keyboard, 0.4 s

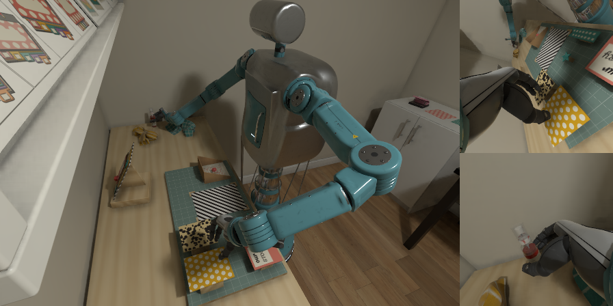R -473 692 1308, -90 44 5, 3 -5 100, 49, tips 15 15 124, 20 79 125, 3 78 125. L -16 597 369, -34 93 -12, 33 0 -94, 50, tips 15 -14 125, 24 -79 126, 6 -79 125. Base. Camera 1550, 2 59 81, 100 -3 0

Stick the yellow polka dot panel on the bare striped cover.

R> z2 index 1 -1 0 middle 1 0 0 L> z18 thumb 0 13 0 index 0 -16 -2 middle 0 -9 0
